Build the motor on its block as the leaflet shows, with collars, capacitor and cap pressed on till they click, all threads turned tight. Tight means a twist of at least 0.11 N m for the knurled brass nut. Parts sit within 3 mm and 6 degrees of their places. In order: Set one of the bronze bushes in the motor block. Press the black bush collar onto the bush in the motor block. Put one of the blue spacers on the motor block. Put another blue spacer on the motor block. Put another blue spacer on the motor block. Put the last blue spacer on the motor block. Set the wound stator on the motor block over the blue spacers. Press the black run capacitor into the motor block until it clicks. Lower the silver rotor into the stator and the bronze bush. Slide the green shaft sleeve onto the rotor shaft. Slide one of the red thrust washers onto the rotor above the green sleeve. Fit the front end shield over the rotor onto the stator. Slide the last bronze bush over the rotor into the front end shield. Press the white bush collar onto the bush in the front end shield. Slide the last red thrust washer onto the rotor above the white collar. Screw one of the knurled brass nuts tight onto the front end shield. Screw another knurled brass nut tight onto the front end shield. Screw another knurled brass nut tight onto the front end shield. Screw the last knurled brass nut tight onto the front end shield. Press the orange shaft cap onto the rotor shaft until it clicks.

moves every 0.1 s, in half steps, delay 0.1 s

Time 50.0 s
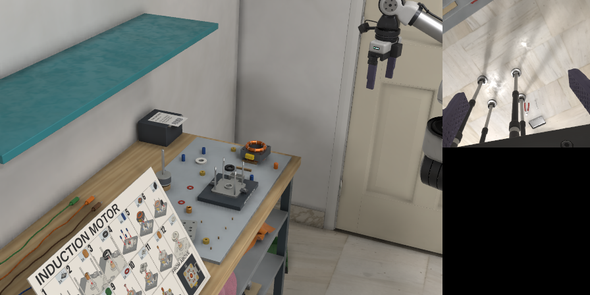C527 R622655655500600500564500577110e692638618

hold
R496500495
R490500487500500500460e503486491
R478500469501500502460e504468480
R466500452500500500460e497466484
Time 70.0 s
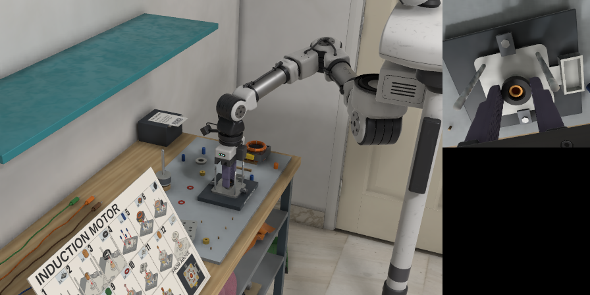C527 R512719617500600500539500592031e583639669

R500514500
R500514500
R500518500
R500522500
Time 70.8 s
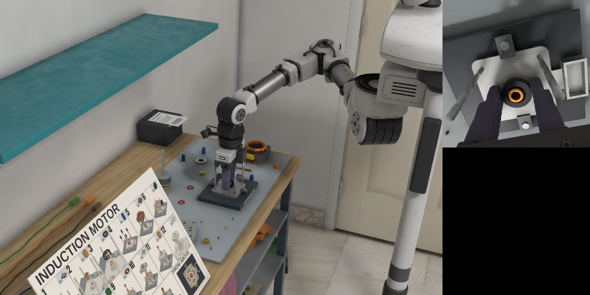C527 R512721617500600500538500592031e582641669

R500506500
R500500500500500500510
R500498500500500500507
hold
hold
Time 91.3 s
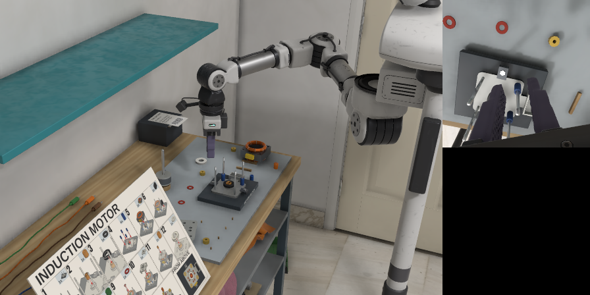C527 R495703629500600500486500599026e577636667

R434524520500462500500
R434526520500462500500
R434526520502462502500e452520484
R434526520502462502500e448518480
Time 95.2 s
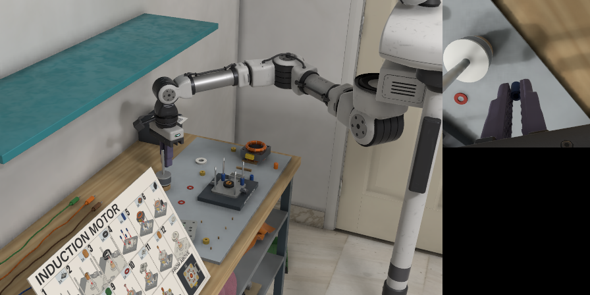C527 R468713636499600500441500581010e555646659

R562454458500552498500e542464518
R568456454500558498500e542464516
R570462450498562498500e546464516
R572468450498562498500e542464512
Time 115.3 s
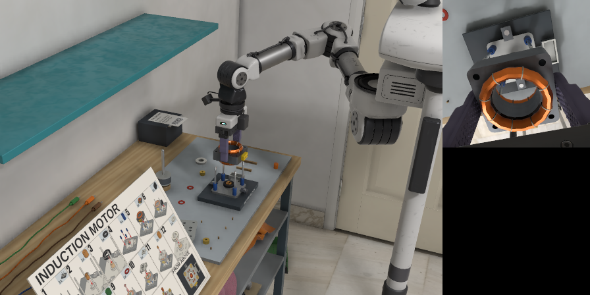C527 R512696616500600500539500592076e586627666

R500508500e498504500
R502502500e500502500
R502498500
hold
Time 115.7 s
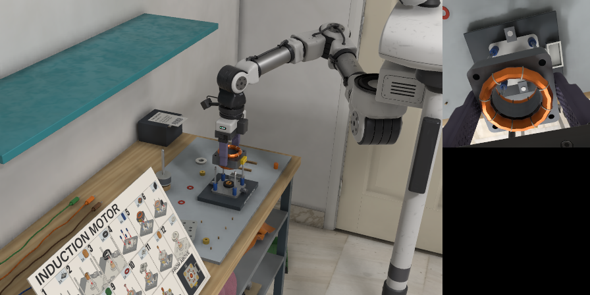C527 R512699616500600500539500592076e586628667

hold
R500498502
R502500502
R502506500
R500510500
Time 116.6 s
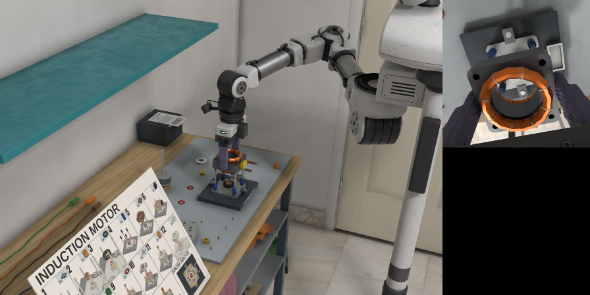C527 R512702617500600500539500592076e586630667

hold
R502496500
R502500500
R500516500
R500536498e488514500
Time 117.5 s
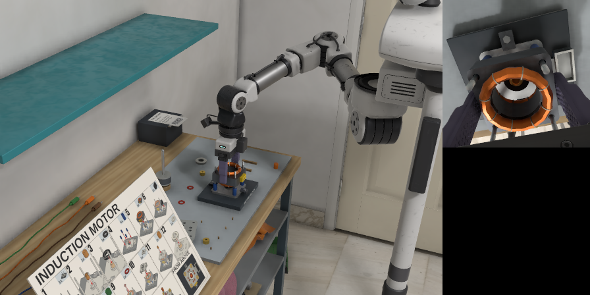C527 R512714617500600500539500592076e584635668

R500502500e500500500
R500500500e502500500
Re502500500
hold
R500496500500500500500
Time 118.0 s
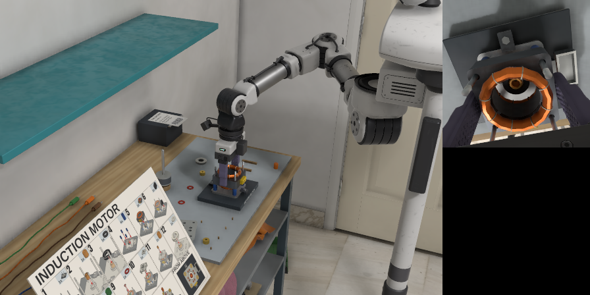C527 R512715617500600500539500592076e583635668

hold
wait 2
R500500500500500500510
R500500500500500500506
hold
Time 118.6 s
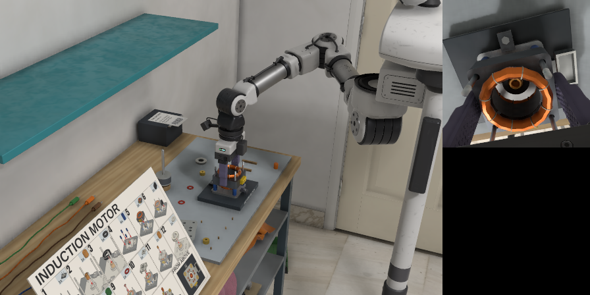C527 R512715617501600500539500592076e583635668

hold
R500498500
R500482500
R502462500
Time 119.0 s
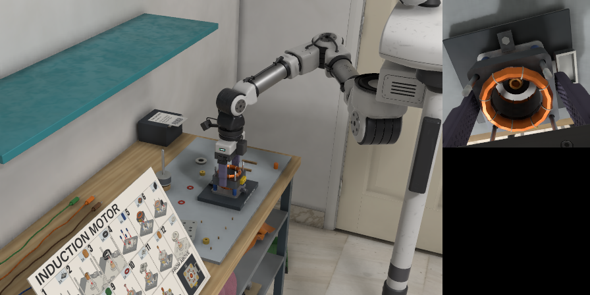C527 R512714617500600500539500592082e583635668

R502442500
R500430500e514464494
R492440496500492500500e500470492
R484460488500482500468e486486494
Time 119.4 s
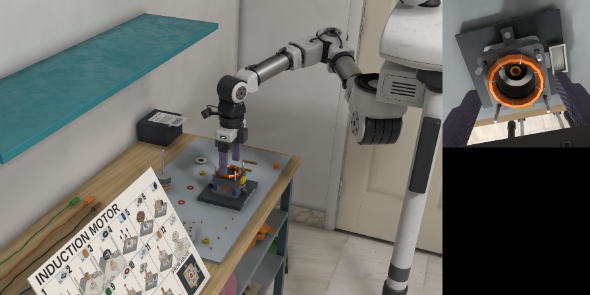C527 R512702616500600500538500592082e585629667

R464484474500464500500e456502492
R444498462500446500500e430512486
R428510450500430500500e408522478
R418516442500418500500e398530470
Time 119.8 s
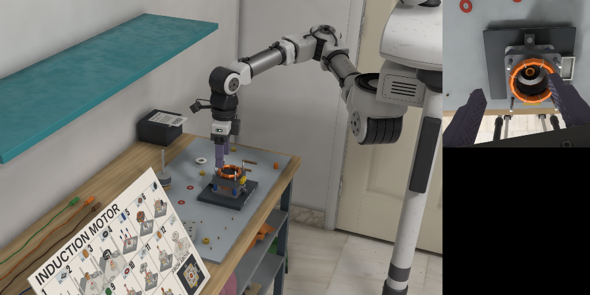C527 R503699610500600500508500600055e572631664

R414524438500414502500e396534462
R412528438500412502500e402532456
R412530438500412502500e406534450
R412532438500412502500e410536444
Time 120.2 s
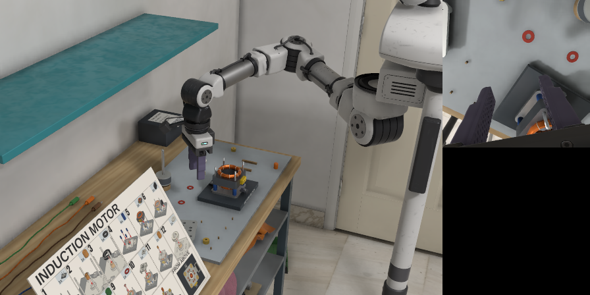C527 R485704597500600500447500585050e550638654

R412534438500412502500e414538438
R412532438500412502500e420532432
R418530444500418502500e430530432
R428530452500428502500e444526438
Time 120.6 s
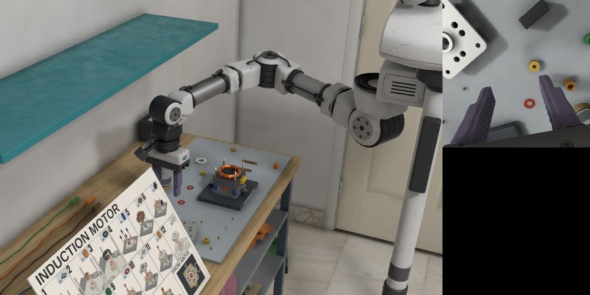C527 R466711584501600500407501536050e533645640

R446524464500448504500
R466520476500468504500
R484514490500484502500
R494510498
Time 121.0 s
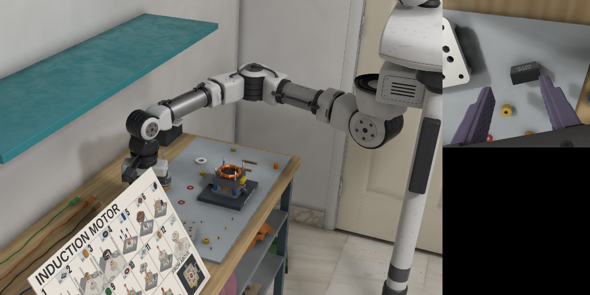C527 R456716577500600500400500503050e527649633

hold
hold
hold
R494508504500504500500
R488516506500508500500
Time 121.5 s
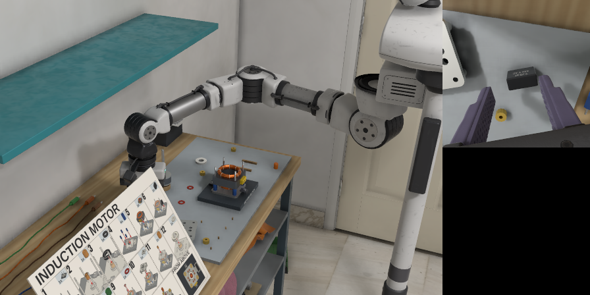C527 R456717577500600500400500502050e526650632

R490528502
R496532500
R500528500
R500518500
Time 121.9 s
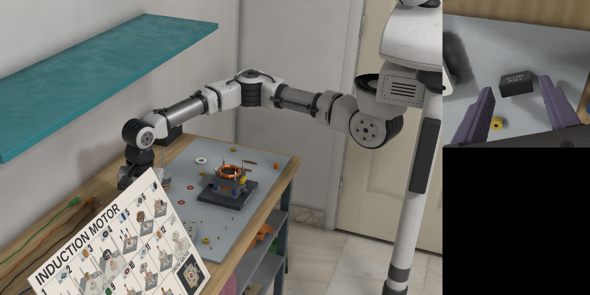C527 R454722578500600500400500505050e526653632

hold
R500502500
R500500500500500500474
hold
hold
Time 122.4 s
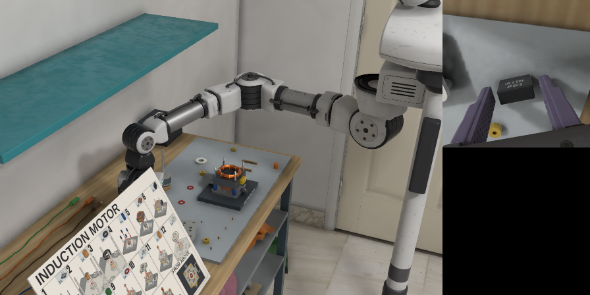C527 R454724578500600500400500505050e526654632

hold
hold
hold
hold
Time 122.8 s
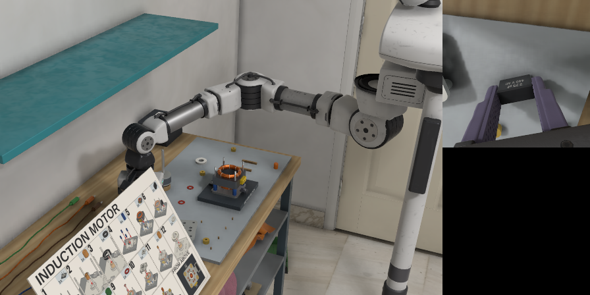C527 R454724578500600500400500505035e526654632

hold
R500484500
R502466502
R510452508500502500500e510466512
R520446516500504500500
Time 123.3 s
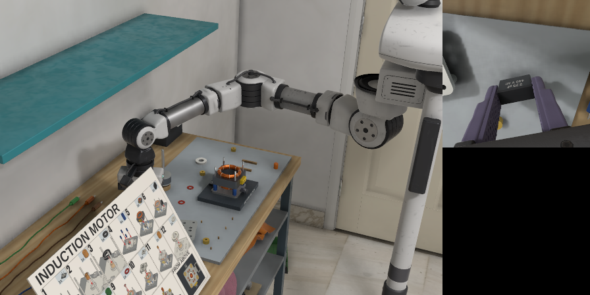C527 R455718578500600500400500506035e527650633

R538444534500506500500
R556446548500508500500
R572454560500510498500e564468568
R582462568500512498500e574470570
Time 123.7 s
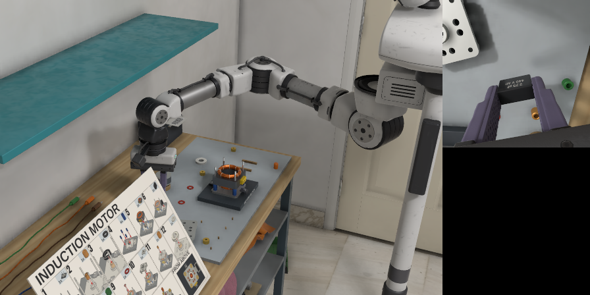C527 R466707588499600500401499512035e537643644

R586466572500514498500e584474570
R586470572500514498500e590476564
R586468572500514498500
R586468570500514498500
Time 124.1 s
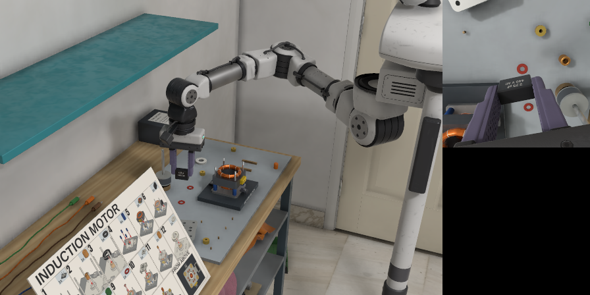C527 R484700603500600500402500522035e556638658

R586474570500514500500e604486548
R586482572500512500500e610486542
R584492572500512498500e608492534
R584498570500512498500e608498526
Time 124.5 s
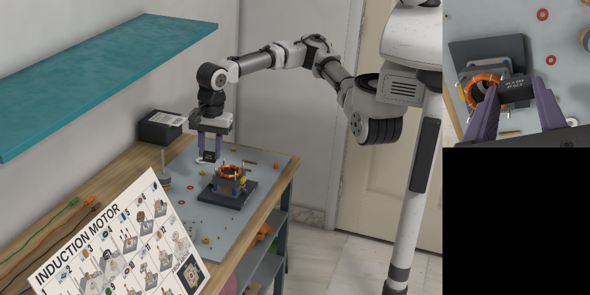C527 R503696618499600500405499531035e579636667

R576506564500512498500e602504520
R566512556500512500500e588510512
R546522540e564514508
R528532524500504498500e538516506
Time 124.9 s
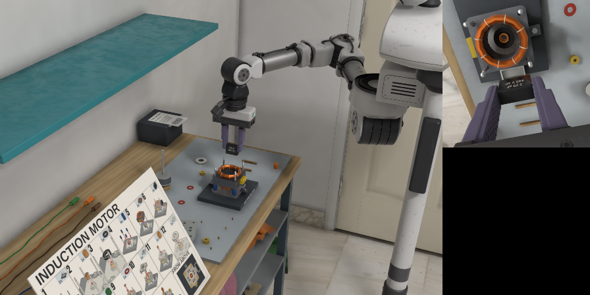C527 R517698629499600500408499538035e598638670

R512548510e510522504
R502560502e502528506
R498560500e494530504
R498550500e498524504
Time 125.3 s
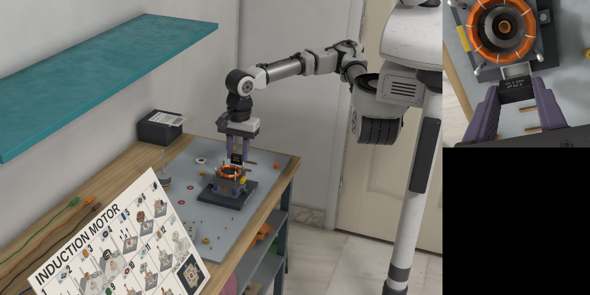C527 R518711631500600500408501539035e598643671

R500532500
R500514500
hold
hold
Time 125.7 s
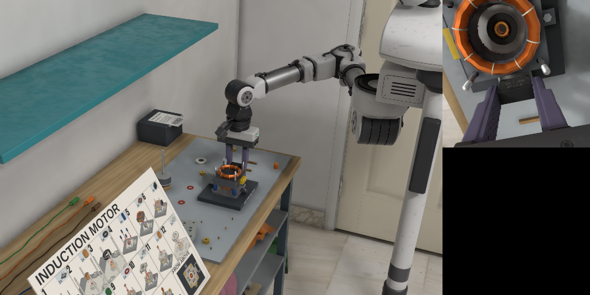C527 R518714631500600500408500539035e598645671

R500500500
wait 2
R502502500
R502504500
R502510500
R502514500
R500514500
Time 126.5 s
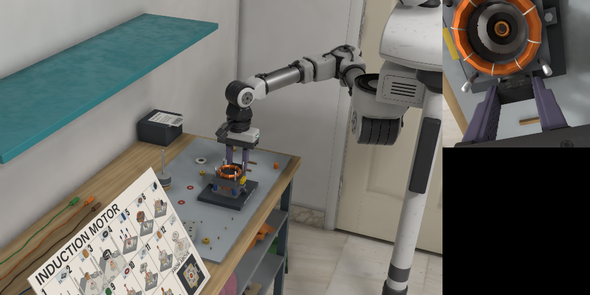C527 R519716631500600500408500539035e598646671

R500512500
R500510500
R500506500
hold
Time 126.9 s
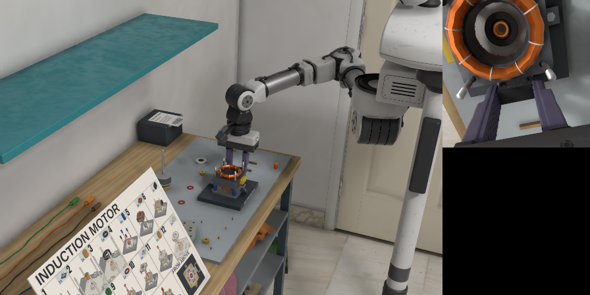C527 R518717631500600500408500539035e598647671

hold
R500510500
R500514500
R500518500
R500522500
R500524500
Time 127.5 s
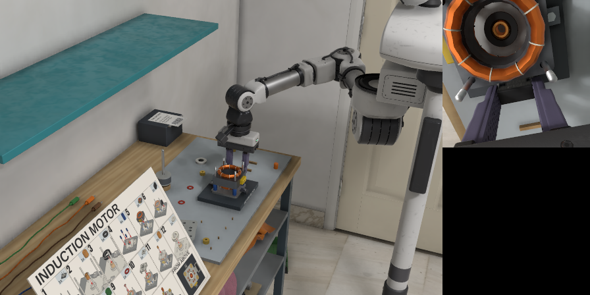C527 R519718631500600500408500539035e598648671

R500522500
R500524500500500500500
hold
hold
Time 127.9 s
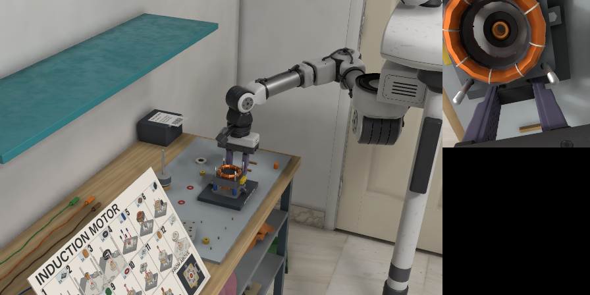C527 R519719631500600500408500539035e598648671

R500512500
R500502500500500500510
R500498500500500500507
hold
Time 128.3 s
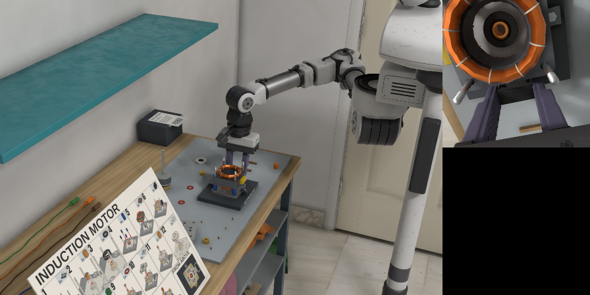C527 R519719631500600500408500539035e598648671

hold
R500496500
R500478500e498484498
R500460502e504470498
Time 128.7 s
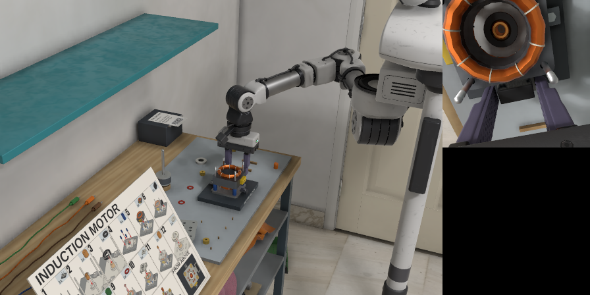C527 R518717631500600500408500539042e598647671

R494458504500504500500
R486468508500508500488
R468478516500516500500
R454484522500524498500
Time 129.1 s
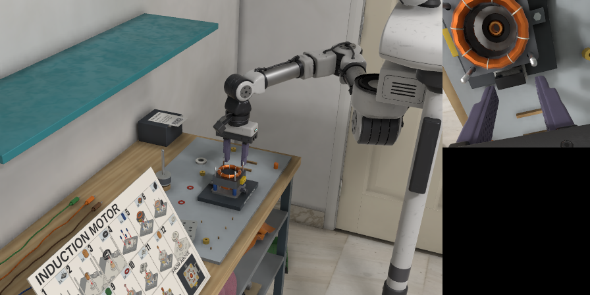C527 R515709633500600500410500545042e597643671

R440490524500530500500
R430494520500534500500e444498494
R426498514500534500500e436496490
R424498504500534500500e436494488
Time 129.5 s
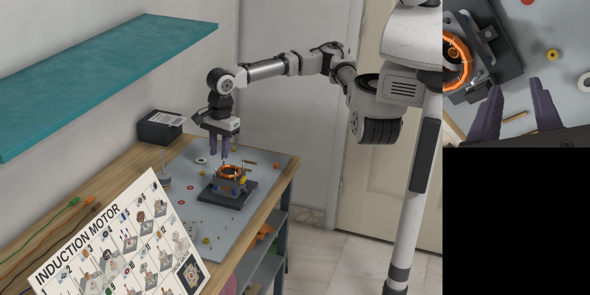C527 R501708637501600500423500564030e585642669

R424502494500536502500
R426502484500536502500
R430504474500534500500
R434504468500534500500
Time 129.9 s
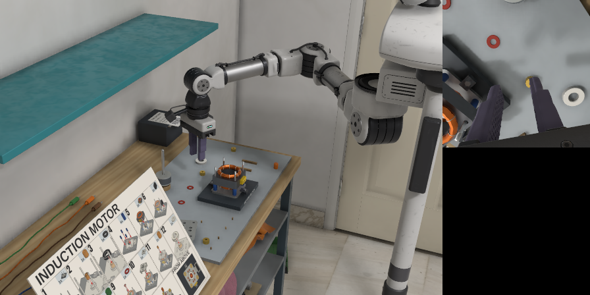C527 R485708634500600500443500582030e570643665

R442504464500532500500e440498474
R452502466500528502500
R468502474500518502500
R482504482500510500500
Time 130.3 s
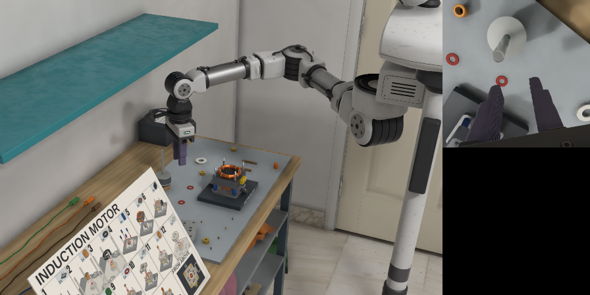C527 R475709627500600500460500592030e559643661

R492506492500506500500
hold
R500502500
hold
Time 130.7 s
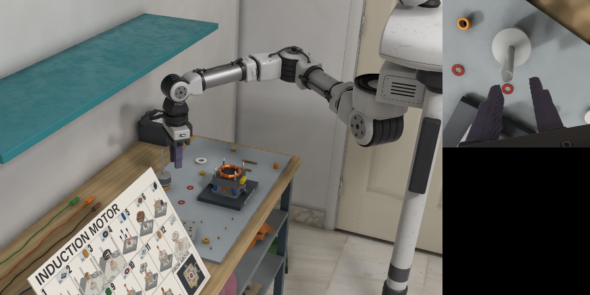C527 R474709626500600500463500593030e558644660

R500502500
hold
R498500500500500500492
R486504496
R472508492
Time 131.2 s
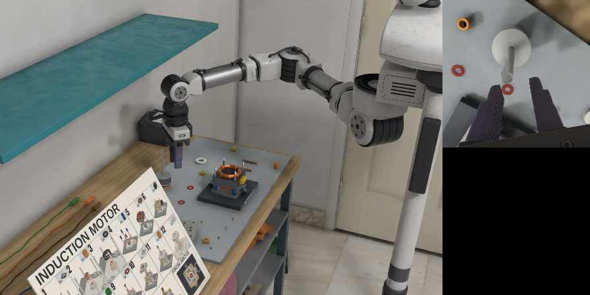C527 R473710626500600500463500593026e557644659

R464512488
R464510488
R474508492
R484504494
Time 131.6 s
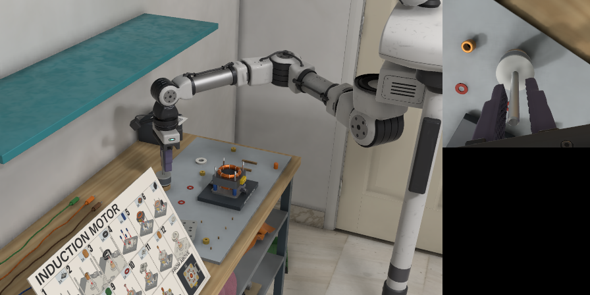C527 R466712624500600500462500593022e550646656

R492502498
hold
hold
R500500500500500500478
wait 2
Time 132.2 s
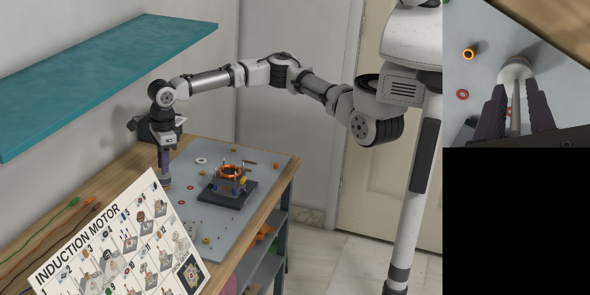C527 R465712623500600500462500593022e549647655

hold
hold
hold
hold
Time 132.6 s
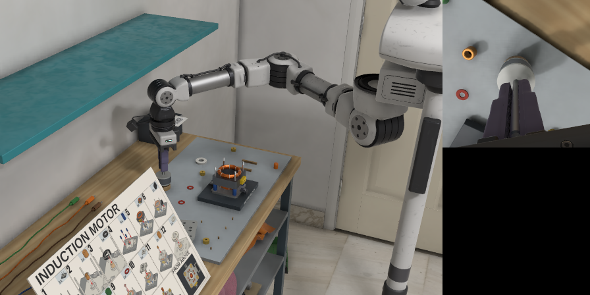C527 R465712623500600500462500593008e549647655

hold
R500478500e500480498
R500458498
R504454490500502500500
R508466476500506500500
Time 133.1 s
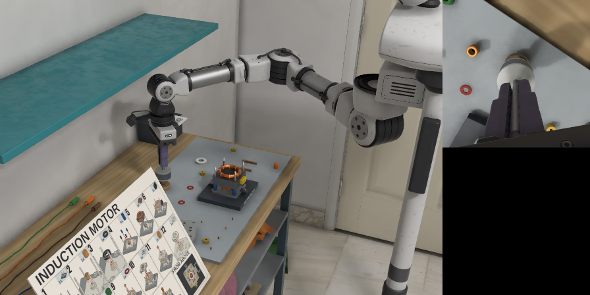C527 R465706623500600500463500593008e550643655

R514478456500514500500
R522484436500520500500
R532486420500526500500e496482494
R540486412500528500500e492478490
